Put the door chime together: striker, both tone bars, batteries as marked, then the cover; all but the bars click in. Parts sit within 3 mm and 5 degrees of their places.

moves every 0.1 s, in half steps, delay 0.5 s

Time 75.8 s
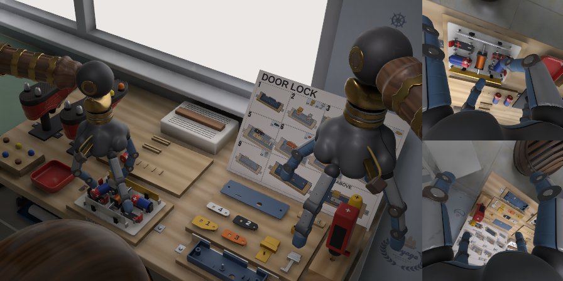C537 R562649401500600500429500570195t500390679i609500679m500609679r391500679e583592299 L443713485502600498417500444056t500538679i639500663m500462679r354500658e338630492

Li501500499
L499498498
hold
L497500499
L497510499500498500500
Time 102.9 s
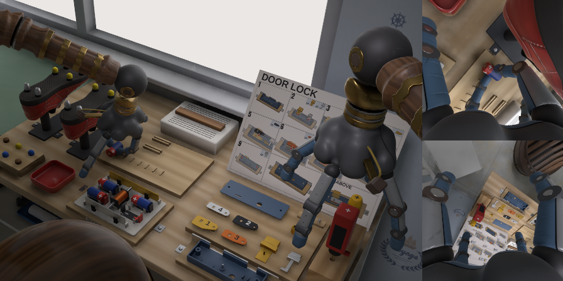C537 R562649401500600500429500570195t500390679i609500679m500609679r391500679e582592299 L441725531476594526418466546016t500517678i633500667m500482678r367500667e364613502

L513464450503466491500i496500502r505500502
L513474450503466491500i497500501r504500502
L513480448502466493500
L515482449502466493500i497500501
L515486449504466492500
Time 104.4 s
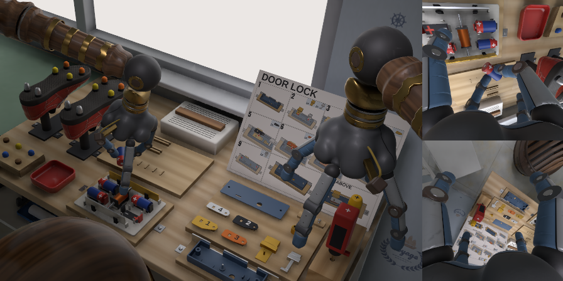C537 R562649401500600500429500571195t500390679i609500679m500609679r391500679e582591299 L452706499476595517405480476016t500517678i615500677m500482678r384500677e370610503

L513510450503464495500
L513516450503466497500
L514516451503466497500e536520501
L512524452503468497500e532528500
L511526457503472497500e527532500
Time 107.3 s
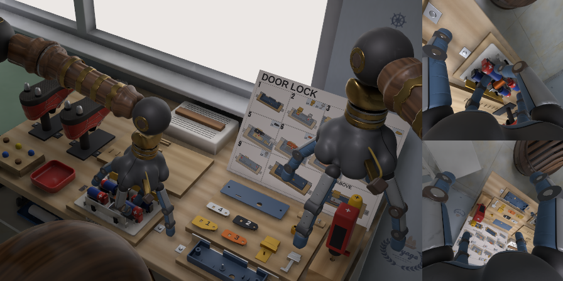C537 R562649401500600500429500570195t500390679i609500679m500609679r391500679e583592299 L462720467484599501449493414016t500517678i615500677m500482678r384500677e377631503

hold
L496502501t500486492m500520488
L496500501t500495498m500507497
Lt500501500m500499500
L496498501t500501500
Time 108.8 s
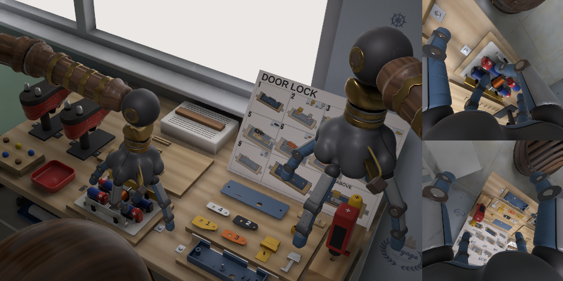C537 R562649401500600500429500570195t500390679i609500679m500609679r391500679e583592299 L461716468491600500449496414023t500521678i624500673m500478678r375500673e370630502

Lr497500498
hold
hold
Li502500498
L497500499
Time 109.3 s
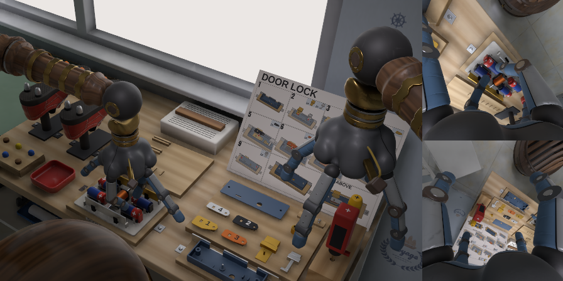C537 R562649401500600500429500571195t500390679i609500679m500609679r391500679e583592299 L461714468500600500448500414026t500523678i645500658m500477678r356500659e363630501

hold
hold
Li503500497
L499498498500522500500t500496500i502500498m500504500
L499498498500562500500t500491495i501500499m500514493r502500501
L499498498500588500500t500497500i502500498m500503500r500500499e510472505
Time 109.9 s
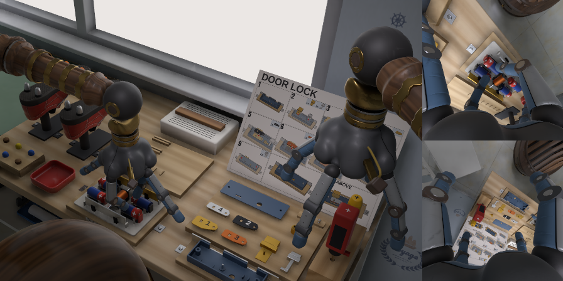C537 R562649401500600500429500570195t500390679i609500679m500609679r391500679e583592299 L461714468500600500448500414026t500523678i644500659m500477678r354500658e363630501

L499498498500592500500t500491495i501500499m500514492r501500501
L497498499500592500500t500503503i503500497m500496504r498500499e514468504
L499498498500592500500t500495498i502500498m500508496r502500502
L499498498500592500500t500505504i504500496m500492505r500500499
L499498498500592500500t500503502i505500496e511478503
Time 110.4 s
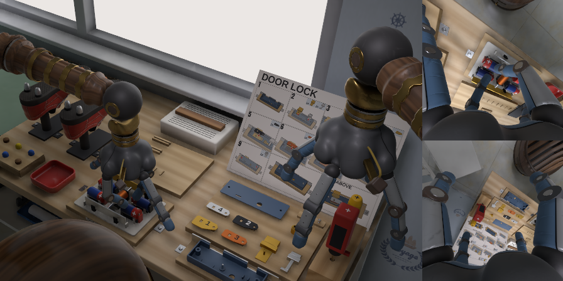C537 R562649401500600500429500570195t500390679i609500679m500609679r391500679e583592299 L461714468500600500419500442011t500517676i643500660m500486675r356500659e364627501

L497500499500588500500r495500496
L497504499500558500500r495500496
L497508499500522500500i501500499e507496502
L499512498
L499516498
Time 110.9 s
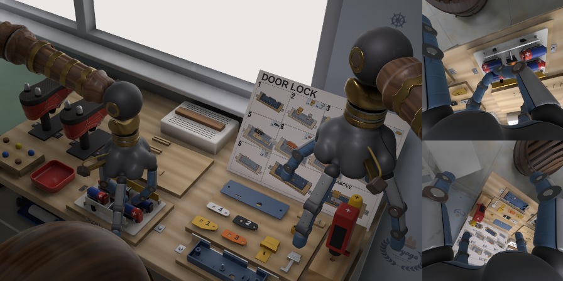C537 R562649401500600500429500570195t500390679i609500679m500609679r391500679e582592299 L461714467500600500404500528013t500517678i642500661m500484678r359500662e366619502

L499520498
L498522501
L498524501
L498526501
L498528501t500501501m499499501
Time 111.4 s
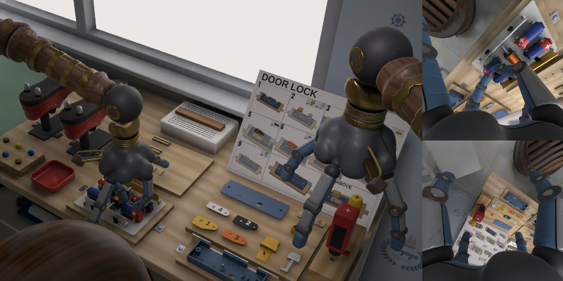C537 R562649401500600500429500570195t500390679i609500679m500609679r391500679e583592299 L461717467500600500415500552017t500518679i646500658m500482679r354500658e367618502

hold
Lt500499500m499502499
Lt500495498i496500503m499508496r503500503
L498526501t500492496i493500506m499513494r506500505
L502504499t500498499i496500504m500506497r504500504
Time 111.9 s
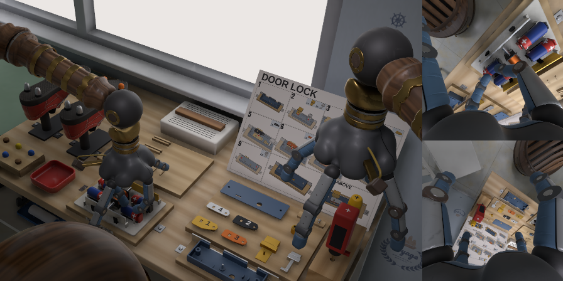C537 R562649400500600500429500570195t500390679i609500679m500609679r391500679e583592300 L461719467500600500415500552017t500518678i646500658m501482678r354500658e367620502

L505474496t500511502i501500499m500489502r500500499
L503454495t500520504i505500496m500477505r496500496
Re501498502 L499452496t500518503m500478505e493468498
L497468497i503500497
L497484499
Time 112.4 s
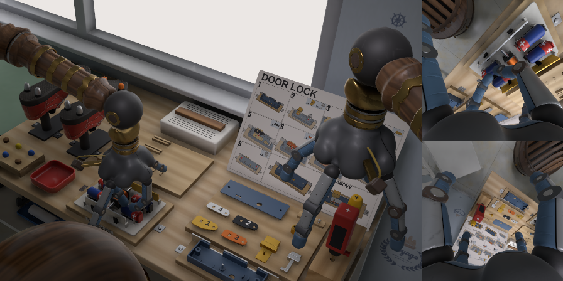C537 R561649401500600500429500570195t500390679i609500679m500609679r391500679e583592300 L460720468499600500414499552002t500512675i641500662m500491673r358500661e367620502

L498494501
hold
hold
hold
L510494526500490500500
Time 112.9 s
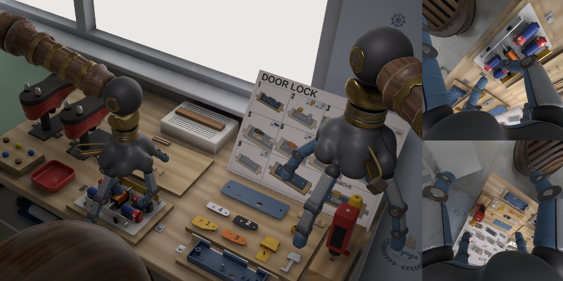C537 R562648400500600500429500571195t500390679i609500679m500609679r391500679e582591299 L461711467500600500414500552048t500534679i645500658m500467679r355500658e366614502

L524488555500478500500
L532486574500470500500
L532488580502468499500e518496503
L531488578502466499500e516498503
L528490575502466499500e516502503
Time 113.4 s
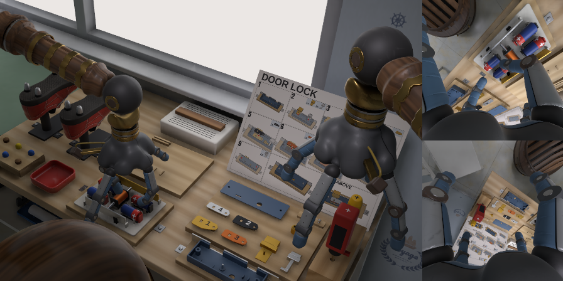C537 R562649401500600500429500570195t500390679i609500679m500609679r391500679e582592299 L461710468500600500414500551048t500534679i646500657m500466679r355500658e366614502

L527492571502466499500e522502503
L525490572502466499500e522498503
L524492570502466499500
L524494568502466499500
L521496567502468499500
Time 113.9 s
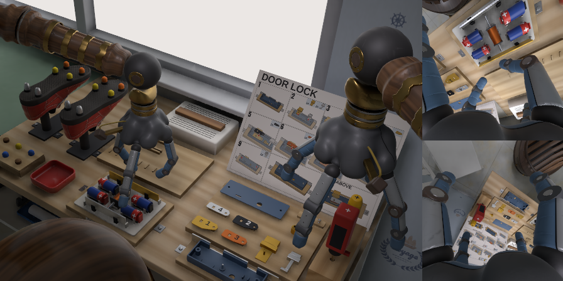C537 R562649401500600500429500570195t500390679i609500679m500609679r391500679e582592299 L470707491500600499402500520048t500534679i646500657m500466679r355500658e369614503

L519496567502468499500e528506504
L521496567502466499500e530504503
L521496567502466499500e537506503
L519500567502466499500e539510502
L520498569502466499500e540510502
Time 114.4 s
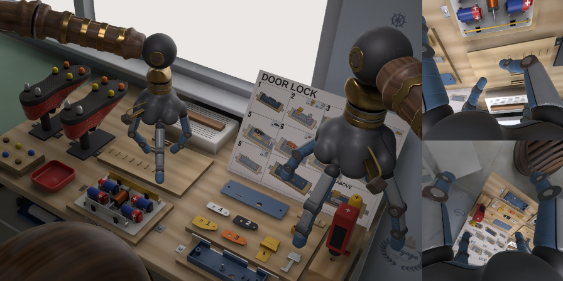C537 R562649401500600500429500570195t500390679i609500679m500609679r391500679e582592299 L477705512499600499401499487048t500534679i646500657m500466679r355500658e375615503

L521498571504466499500e542510501
L521496571504466499500e546508500
L521496571502466499500e554508499
L520498576502468499500e558512496
L523498579502468499500e570516495
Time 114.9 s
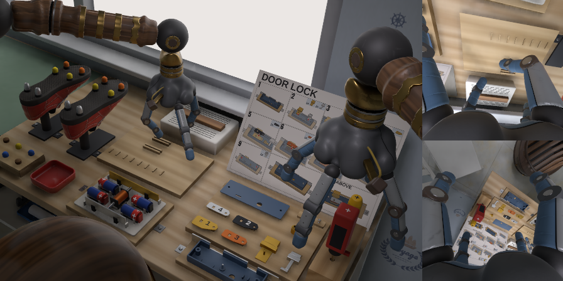C537 R562649401500600500429500571195t500390679i609500679m500609679r391500679e583591299 L483705531499600499411499455048t500534679i646500657m500466679r355500658e384616504

L525498578502466499500e577516490
L531502570504470499500e589518489
L536504562504474501500e598520479
L540508540504480501500e598520477
L545512509r499500500
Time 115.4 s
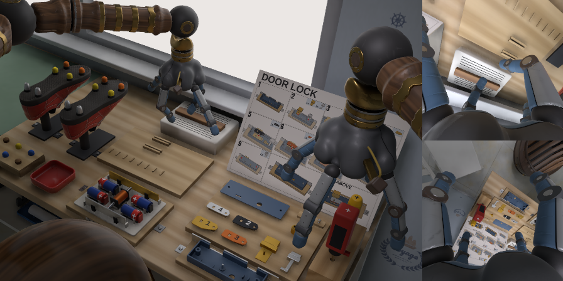C537 R562649401500600500429500571195t500390679i609500679m500609679r391500679e582591299 L489705553500600499430499429048t500534679i646500657m500466679r355500658e398618504

L539510490
L522506489502500499500
L506502494
hold
hold
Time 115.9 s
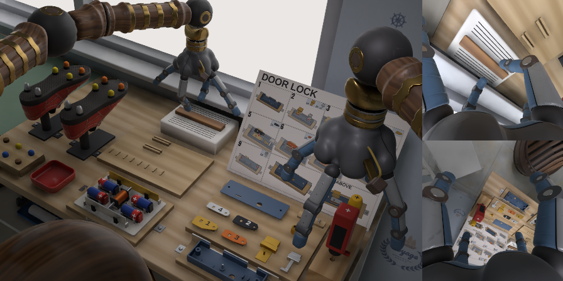C537 R562649401500600500429500571195t500390679i609500679m500609679r391500679e582592299 L498707567500600499447499415048t500534679i646500657m500466679r355500658e417622500

hold
L492512494t500497500m500503500
L487528492t500495500m500505500
L489538493t500495500m500505500
L494538495t500495500m500506500
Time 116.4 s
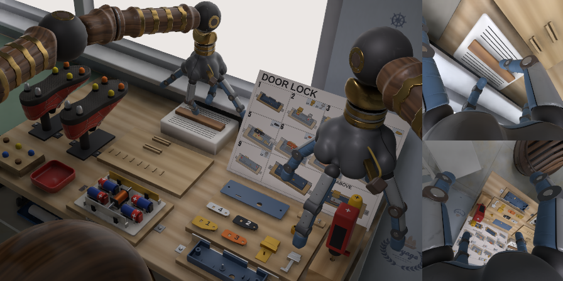C537 R562649401500600500429500570195t500390679i609500679m500609679r391500679e582592299 L503708565500600500447500415048t500534679i646500657m500466679r354500657e423624498

L499532496t500495500m500506500
L499522498t500495500m500504500
L497514499t500495500m500497501
L497508499t500499499m500499500
Lt500487493i496500503m500516492r502500502
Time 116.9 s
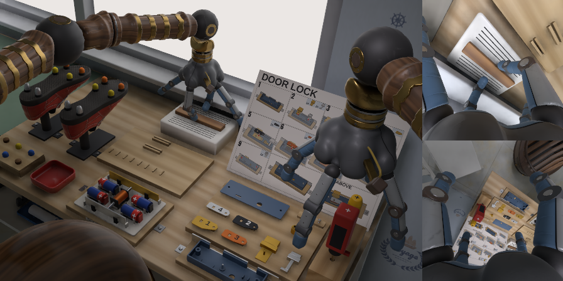C537 R562649401500600500429500571195t500390679i609500679m500609679r391500679e582592299 L501715564500600500447500415038t500529679i646500657m500471679r354500657e421626499

Lt500476484i494500505m500532478r506500505
Lt500468477i492500506m500542467r508500507
Lt500468478i492500506m500540468r508500506
Lt500469479i492500506r508500506
L497494497i492500505r508500506
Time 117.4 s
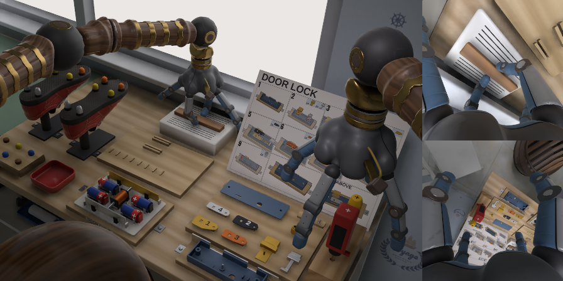C537 R562649400500600500429500570195t500390679i609500679m500609679r391500679e582592299 L501719564501600501447501415025t500524679i645500658m500480677r354500658e421630498

L496488495i492500505r508500505
L495484491i492500505r508500505e505488496
L491484484i493500504r506500504
L485486480i493500504r507500504
L481484474i493500504r505500503
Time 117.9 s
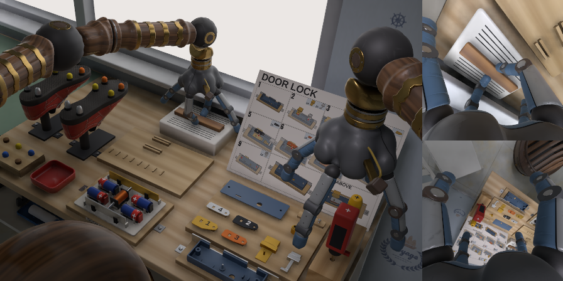C537 R562649400500600500429500570195t500390679i609500679m500609679r391500679e582592299 L501719564501600501447501415023t500523678i634500666m500481676r365500667e421630499

L476464470
L466442465i494500503r502500501
Re502504506 L455434449e431458514
L447438431e420456513
L445454419e418466505
